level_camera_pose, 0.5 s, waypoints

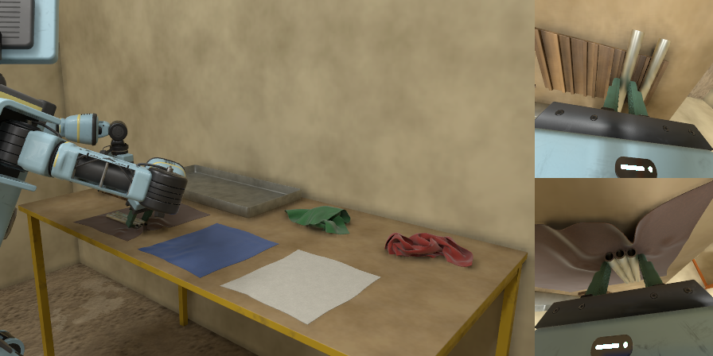R -408 547 1514, -43 82 37, -65 0 -76, 49. L -560 529 1884, 0 100 0, -76 0 65, 16. Base. Camera 1366, 0 26 97, 100 -1 0
R398637628457582537435500424049 L360632721500600500424500565016 B500500500

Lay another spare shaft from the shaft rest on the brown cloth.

R398637628457582537435500424048 L362623714500600499432501574000
